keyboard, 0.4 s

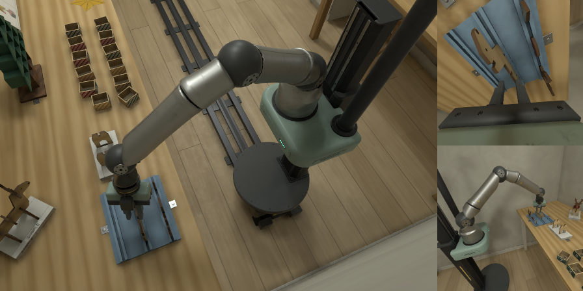R -217 908 269, 0 94 -34, 100 0 1, 24. Base. Camera 1816, 3 87 48, 100 -3 0

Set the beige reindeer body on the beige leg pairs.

> d1 f3 s2 q2
